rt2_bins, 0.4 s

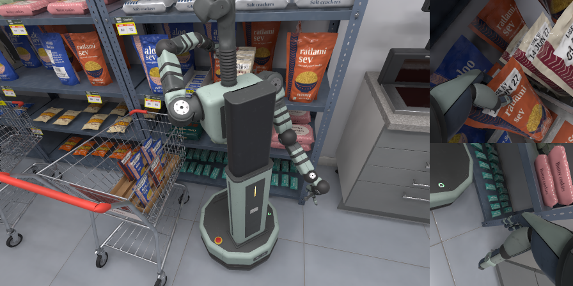R -213 -356 490, -19 -13 -97, 94 -30 -15, 81, tips 13 -10 103, 18 89 104, 3 90 105, -11 90 102. L 537 -208 1083, 11 -28 -95, -52 80 -30, 2, tips 13 -29 105, 18 -44 106, 3 -44 105, -11 -39 103. Base. Camera -704 392 1631, 69 -28 -67, -44 -90 -8

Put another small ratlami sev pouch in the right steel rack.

0 128 128 128 128 128 128 0 128 128 128 128 128 128 128 128 128 128 128 128 132 129 122 128 128 128 255 128 128 128 128 128 128 128 128 128 128 128 128 128 128 128
